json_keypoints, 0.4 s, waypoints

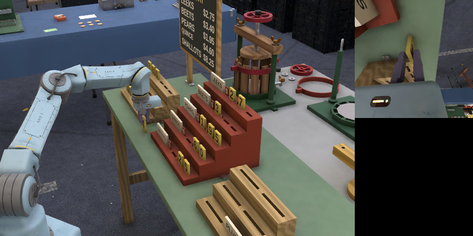R 711 -5 55, 1 -1 -100, -76 65 -1, 16. Base. Camera -555 -861 893, 77 42 -48, 47 -88 -3
{"arm": {"points": [709.3, -4.3, 174.6, 724.4, -16.7, 54.8, 696.7, 6.9, 54.4]}, "base": [0.0, 0.0, 0.000]}

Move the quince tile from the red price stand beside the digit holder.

{"arm": {"points": [708.3, -4.7, 193.4, 723.4, -17.2, 73.6, 695.7, 6.4, 73.2]}, "base": [-0.1, -0.1, 0.000]}
